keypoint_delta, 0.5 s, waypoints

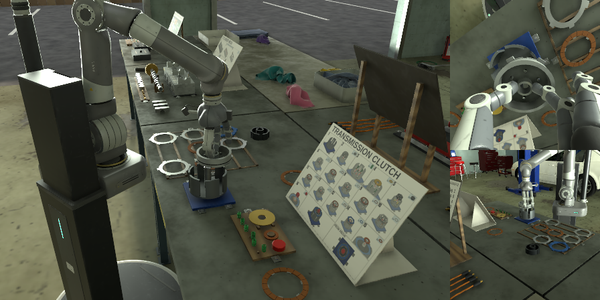R -39 591 1163, 1 100 1, 26 -1 97, 26, tips 0 -26 175, 30 99 175, 0 23 178, -30 99 175. Base. Camera 1601, 0 45 89, 100 0 0

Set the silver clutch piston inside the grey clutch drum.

R480509475504500517495500489t500515495i500500500m500479492r500500500 B500500500
